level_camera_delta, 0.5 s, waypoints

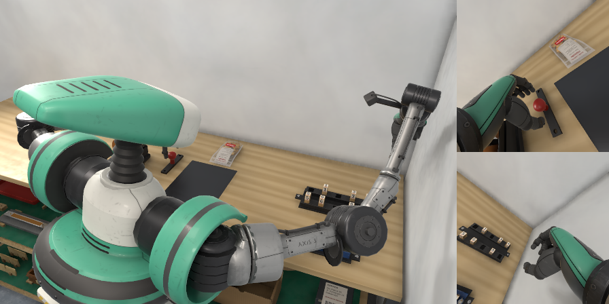R 455 514 876, 2 100 2, 38 -2 93, 20, tips 15 23 124, 16 72 125, 6 44 74, -10 40 66, -22 39 60. L -202 740 1230, 1 100 5, -38 5 -92, 62, tips 15 -8 124, 21 -85 126, 4 -85 125, -12 -86 122, -27 -92 108. Base. Camera 807, 1 52 86, 100 -2 0

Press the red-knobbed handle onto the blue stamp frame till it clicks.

R500500500500500500499t500500500i500500500m500500500r500500499l501500500 L500536501500500500482t500490500i500509500m500509500r500510500l500514501 B500500500
